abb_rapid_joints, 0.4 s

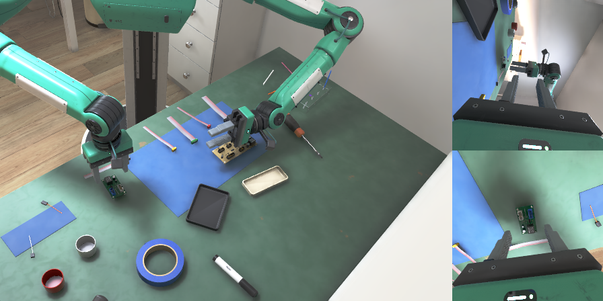R joints 90 21 -102 84 -88 77 -148, 636 -60 62, -1 1 -100, 51 -86 -1, 66. L joints 68 69 -102 112 -135 -29 111, 556 205 120, 50 -86 1, -1 0 100, 36. Torso joints 594. Camera 1323 58 947, -65 16 -74, 9 99 14
T_ROB_R: MoveAbsJ [90.1,21.2,-102.4,84.2,-88.2,77.1,-147.7], vmax, fine, tool0;
T_ROB_R: g_MoveTo 65.7;
T_ROB_L: MoveAbsJ [68.1,69.3,-101.7,112.1,-134.8,-28.8,110.6], vmax, fine, tool0;
T_ROB_L: g_MoveTo 35.7;
Set_torso [594.0];

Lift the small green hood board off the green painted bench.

T_ROB_R: MoveAbsJ [87.2,20.2,-104.0,82.8,-91.0,74.6,-147.9], vmax, fine, tool0;
T_ROB_R: g_MoveTo 51.7;
